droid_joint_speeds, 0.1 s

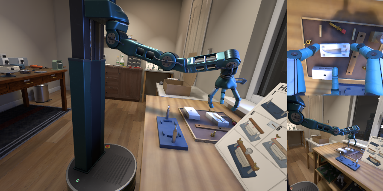R joints 10 69 37 43 -96 97, 703 -28 100, 11 3 -99, -18 -98 -6, 90, tips 0 -53 152, 46 27 153, -47 27 153. Torso joints 545. Base. Camera 480 -780 309, -25 93 -29, 95 28 9

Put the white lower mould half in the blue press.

[0.00, 0.01, -0.03, 0.00, 0.01, -0.01, 0.39, 0.000, 0.000, 0.000, 0.000, 0.000, 0.000, 0.000, 0.000, 0.000, -0.076, 0.000, 0.000, 0.00]
